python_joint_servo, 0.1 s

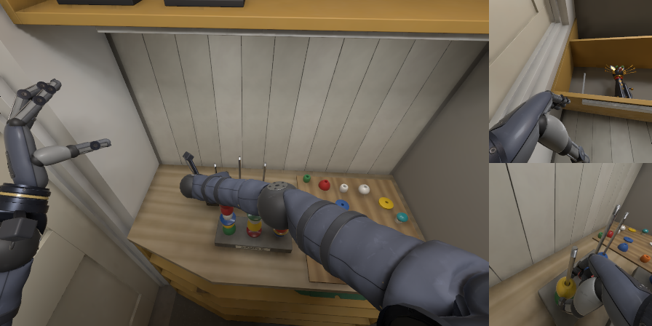R joints 58 -10 -94 30 24 -74 153, 669 -52 93, 46 8 -88, 18 -98 0, 26, tips 16 18 125, 15 72 126, 7 45 62, -10 43 56, -22 42 51. L joints 4 34 -4 132 -11 -10 88, 517 183 554, 72 -69 -3, -41 -39 -82, 96, tips 15 12 123, 21 -106 124, 4 -106 125, -13 -107 122, -28 -104 102. Torso joints 896. Camera 127 -19 787, 66 -17 -73, -25 -97 0
right.servo_j([1.005, -0.168, -1.644, 0.522, 0.418, -1.288, 2.663])
right.gripper.move(0.026)
right.move_thumb(0.016, 0.018, 0.125)
right.move_index(0.015, 0.072, 0.126)
right.move_middle(0.007, 0.045, 0.062)
right.move_ring(-0.010, 0.043, 0.056)
right.move_little(-0.022, 0.042, 0.051)
left.servo_j([0.063, 0.589, -0.077, 2.297, -0.192, -0.180, 1.544])
left.gripper.move(0.096)
left.move_thumb(0.015, 0.012, 0.123)
left.move_index(0.021, -0.106, 0.124)
left.move_middle(0.004, -0.106, 0.125)
left.move_ring(-0.013, -0.107, 0.122)
left.move_little(-0.028, -0.104, 0.102)
torso.move(0.896)

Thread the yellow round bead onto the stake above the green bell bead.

right.servo_j([1.041, -0.098, -1.624, 0.684, 0.421, -1.383, 2.670])
right.gripper.move(0.029)
right.move_thumb(0.016, 0.016, 0.125)
right.move_index(0.016, 0.075, 0.126)
right.move_middle(0.007, 0.046, 0.063)
right.move_ring(-0.011, 0.043, 0.056)
left.servo_j([0.063, 0.589, -0.078, 2.299, -0.192, -0.181, 1.544])
